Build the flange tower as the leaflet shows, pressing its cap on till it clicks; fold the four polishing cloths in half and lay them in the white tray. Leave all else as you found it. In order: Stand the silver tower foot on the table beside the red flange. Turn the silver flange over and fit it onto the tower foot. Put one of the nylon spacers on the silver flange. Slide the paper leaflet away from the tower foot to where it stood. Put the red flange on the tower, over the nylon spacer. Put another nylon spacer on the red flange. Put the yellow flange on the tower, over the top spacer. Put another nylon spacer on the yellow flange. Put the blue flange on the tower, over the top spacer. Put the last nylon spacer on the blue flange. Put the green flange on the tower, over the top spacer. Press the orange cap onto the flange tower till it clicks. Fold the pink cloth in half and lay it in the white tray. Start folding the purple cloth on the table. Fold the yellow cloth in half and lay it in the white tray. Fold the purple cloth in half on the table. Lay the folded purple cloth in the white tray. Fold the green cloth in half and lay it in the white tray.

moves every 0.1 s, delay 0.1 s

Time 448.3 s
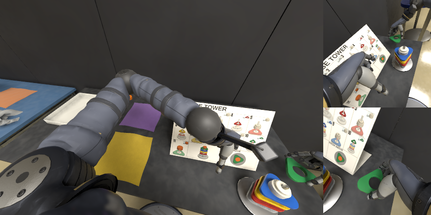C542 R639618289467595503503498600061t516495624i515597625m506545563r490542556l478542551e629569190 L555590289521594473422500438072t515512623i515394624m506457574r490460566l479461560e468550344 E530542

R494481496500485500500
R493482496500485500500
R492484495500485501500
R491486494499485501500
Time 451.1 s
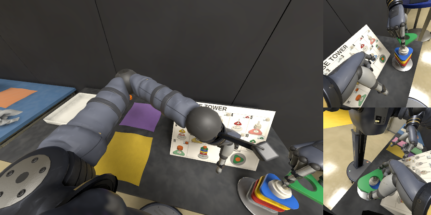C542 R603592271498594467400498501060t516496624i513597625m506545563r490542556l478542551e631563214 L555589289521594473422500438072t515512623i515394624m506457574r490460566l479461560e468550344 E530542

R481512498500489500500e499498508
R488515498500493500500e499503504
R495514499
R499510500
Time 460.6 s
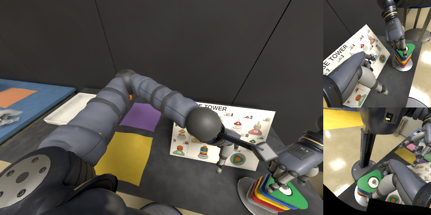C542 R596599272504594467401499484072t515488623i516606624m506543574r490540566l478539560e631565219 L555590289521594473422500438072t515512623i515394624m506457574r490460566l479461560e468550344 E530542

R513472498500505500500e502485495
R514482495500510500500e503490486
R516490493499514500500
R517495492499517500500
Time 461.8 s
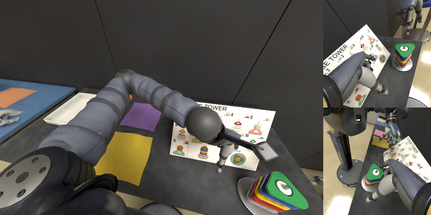C542 R615584263483594470412499547072t515488623i516606624m506543574r490540566l478539560e632556196 L555589289521594473422500438072t515512623i515394624m506457574r490460566l479461560e468550344 E530542

R516497491500517499500
R515497491500518500500
R514499491500518500500
R513500491500517500500
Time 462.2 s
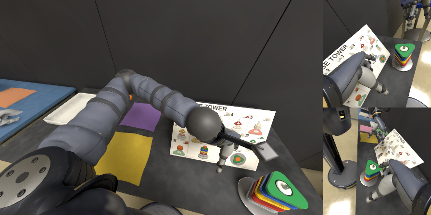C542 R622583260476594476427499569072t515488623i516606624m506543574r490540566l478539560e630555186 L555589289521594473422500438072t515512623i515394624m506457574r490460566l479461560e468550344 E530542

R513501491500517500500
R513501491500518500500
R513501491500518500500
R513501491500518500500
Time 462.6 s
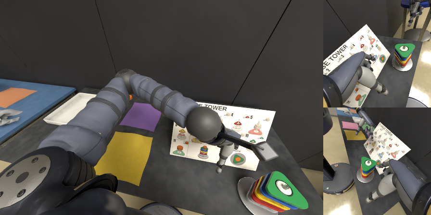C542 R627584256470594483448499585072t515488623i516606624m506543574r490540566l478539560e627554176 L555589289521594473422500438072t515512623i515394624m506457574r490460566l479461560e468550344 E530542

R513501490500517500500
R512501490500517499500
R512501491500518499500
R512500491500517500500
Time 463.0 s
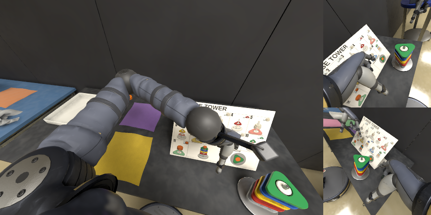C542 R633584252467594491473499596072t515488623i516606624m506543574r490540566l478539560e623553166 L555589289521594473422500438072t515512623i515394624m506457574r490460566l479461560e468550344 E530542

R509500493500513500500
R506501495500509500500
hold
hold
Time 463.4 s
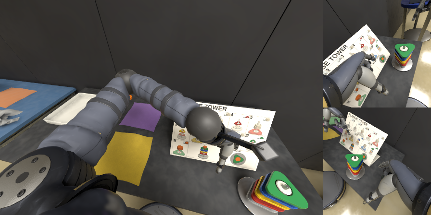C542 R637585249466594497490499600072t515488623i516606624m506543574r490540566l478539560e619551160 L555589289521594473422500438072t515512623i515394624m506457574r490460566l479461560e468550344 E530542

hold
hold
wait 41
L497494509500497499500
L493486520500494498500
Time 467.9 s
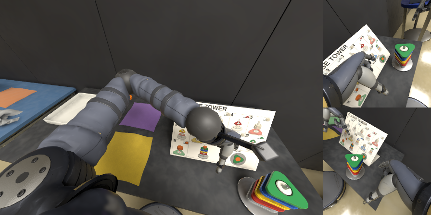C542 R636585250466594497490499599072t515488623i516606624m506543574r490540566l478539560e619551160 L555589289521594473422500437072t515512623i515394624m506457574r490460566l479461560e468550344 E530542

L488479531500492497500
L484475537501490496500
L481473539501489496500
L479474538501489496500e460490498
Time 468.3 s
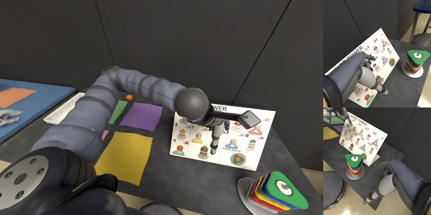C542 R637584250466594497490499599072t515488623i516606624m506543574r490540566l478539560e619551160 L550580303529593477431504427072t515512623i515394624m506457574r490460566l479461560e456547345 E530542

L478476539501489496500e460490495
L477478539500489497500
L477482541500488497500
L477485542500488497500
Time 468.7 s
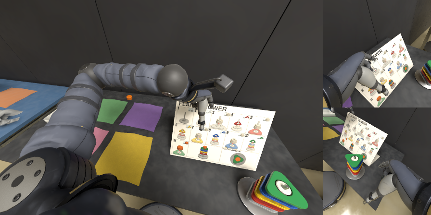C542 R636585250466594497490499599072t515488623i516606624m506543574r490540566l478539560e619551160 L541569321538591483445508417072t515512623i515394624m506457574r490460566l479461560e439544344 E530542

L475487542500488497500
L473488541500488498500
L472491541499487498500
L472494541499487498500e473501488
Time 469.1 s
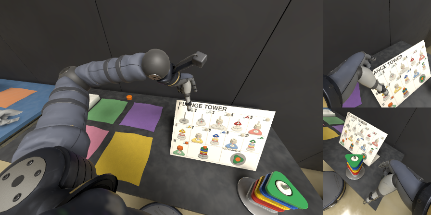C542 R637585250466594497490499599072t515488623i516606624m506543574r490540566l478539560e619551160 L530564340544589490461509408072t515512623i515394624m506457574r490460566l479461560e424546340 E530542

L473499542499488498500
L474503542498488499500
L473507542498487499500
L471508541498487499500
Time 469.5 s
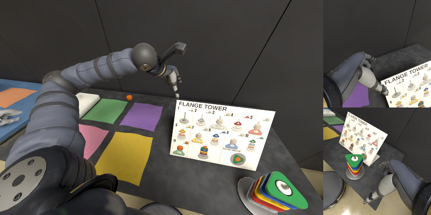C542 R637585250466594497490499599072t515488623i516606624m506543574r490540566l478539560e619551160 L518564358547588496479507402072t515512623i515394624m506457574r490460566l479461560e414547335 E530542

L470510539498488500500
L470510539498489500500
L472513539498489499500
L473516539498488499500e492503494
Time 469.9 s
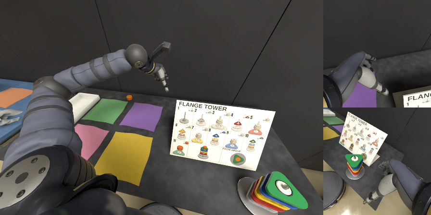C542 R637585250466594497490499599072t515488623i516606624m506543574r490540566l478539560e619551160 L506568377548587502497504400072t515512623i515394624m506457574r490460566l479461560e407550331 E530542

L472518538498488500500e493502495
L470518536499488500500e492503494
L469520534499489501500
L468520533499489501500
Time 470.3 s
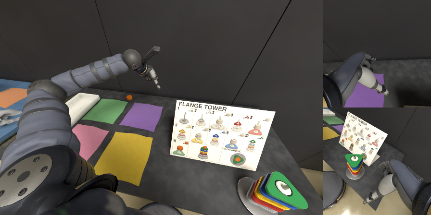C542 R636585250466594497490499599072t515488623i516606624m506543574r490540566l478539560e619551160 L493576393548587508515501401072t515512623i515394624m506457574r490460566l479461560e403552329 E530542

L469521533499489500500
L470522534499489499500
L469523533499489500500
L469524531499489500500
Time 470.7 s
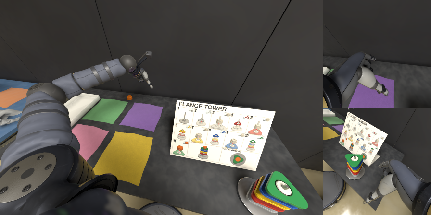C542 R637585250466594497490499599072t515488623i516606624m506543574r490540566l478539560e619551160 L480586408546588513530498405072t515512623i515394624m506457574r490460566l479461560e402554328 E530542

L468524528500489500500
L466525527500489501500
L465526525500490502500e502502502
L465526524500490501500
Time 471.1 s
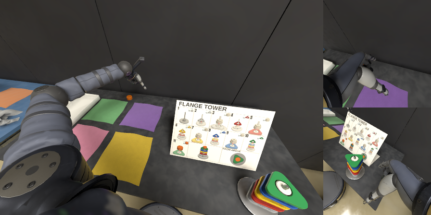C542 R637585250466594497490499599072t515488623i516606624m506543574r490540566l478539560e619551160 L465597421543588519545497411072t515512623i515394624m506457574r490460566l479461560e403557328 E530542

L465526524500489500500
L465528523500489501500
L464529520500490501500
L464530518500490501500
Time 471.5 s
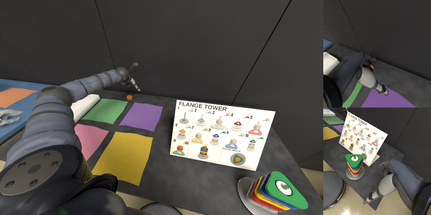C542 R637585250466594497490499599072t515488623i516606624m506543574r490540566l478539560e619551160 L450609432539589525558498419072t515512623i515394624m506457574r490460566l479461560e404559329 E530542

L462529515500490502500
L464528512500491503500
L472522508501493502500
L481515505501495501500
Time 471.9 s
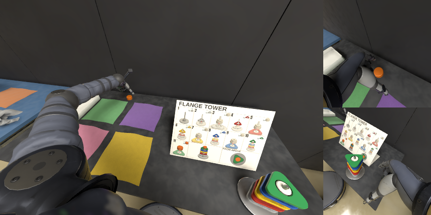C542 R637585250466594497490499599072t515488623i516606624m506543574r490540566l478539560e619551160 L434621438533590530569499428072t515512623i515394624m506457574r490460566l479461560e407563331 E530542

L491507502500497501500
hold
L500499500
hold
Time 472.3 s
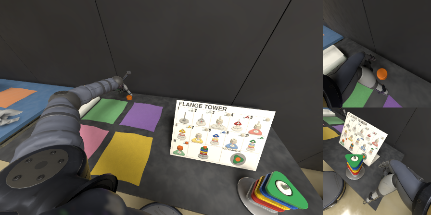C542 R637585250466594497490499599072t515488623i516606624m506543574r490540566l478539560e619551160 L431624440531590531571500430072t515512623i515394624m506457574r490460566l479461560e409565332 E530542

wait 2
Li501500500m500500504
Li504500500m499495522
Li507500500m499472544
Li507499501m500448545
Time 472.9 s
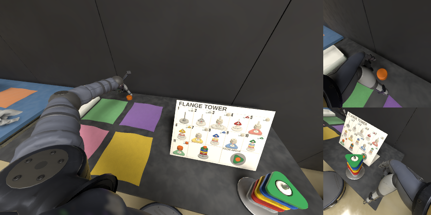C542 R637585250466594497490499599072t515488623i516606624m506543574r490540566l478539560e619551160 L430624440531590531572500430072t515512623i516395624m506457581r490460566l479461560e409565332 E530542

L500500500m501447528
Lm502462508
Lm501482500
hold
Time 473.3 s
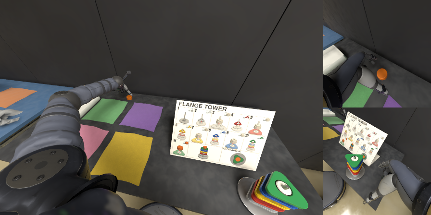C542 R637585250466594497490499599072t515488623i516606624m506543574r490540566l478539560e619551160 L431624440531590531572500430096t515512623i523395624m506401626r490460566l479461560e409565332 E530542

hold
hold
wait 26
L500504502t500493501i500508501m500508500
L499509503t500489501i500512501m500512500
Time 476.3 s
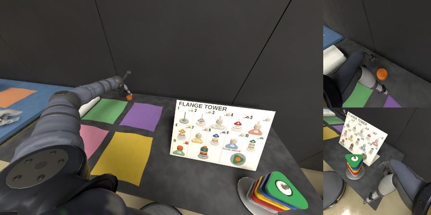C542 R637585250466594497490499599072t515488623i516606624m506543574r490540566l478539560e619551160 L430624440531590531572500430096t515512623i523395625m507394625r490460566l479461560e409565332 E530542

L499513505t500487501m500512500e508502504
L499516506t499488500m500512500
L499516506t499495500i501505499m500505500
L498516505t500495500i500502499m500505500
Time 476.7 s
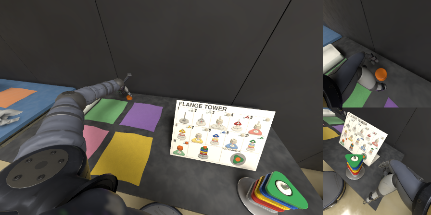C542 R637585250466594497490499599072t515488623i516606624m506543574r490540566l478539560e619551160 L430630442531590531571500430073t515497624i523408626m506410625r490460566l479461560e412567333 E530542

L499514504i500503500
L499513504t500496500i500499500
L499513502t500490500i500504501m500505500r500500498l500500498
L500512501t499500500i500502500m500501500r500500501l501500500
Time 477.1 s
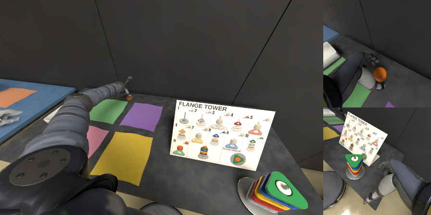C542 R637585250466594497490499599072t515488623i516606624m506543574r490540566l478539560e619551160 L429637444531590531571500430067t515493624i524410626m506412625r490460566l479461560e417570335 E530542

L500509501t500502500m500499500r500500501
L499506501m500498500l500500501
hold
hold
